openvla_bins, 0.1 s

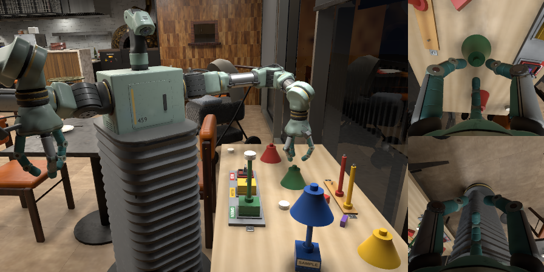R -352 74 657, 3 95 32, -67 -22 71, 33, tips 0 -25 147, 21 13 147, -21 12 147. L 352 77 1109, 3 95 32, -84 20 -51, 41, tips 0 29 146, 25 -14 147, -25 -14 147. Base. Camera 559, -3 -95 -32

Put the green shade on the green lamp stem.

128 128 128 128 128 128 60 128 128 128 128 128 128 128 128 128 129 135 131 128 128 128 63 128 128 128 127 128 127 130 129 127 128 128 128
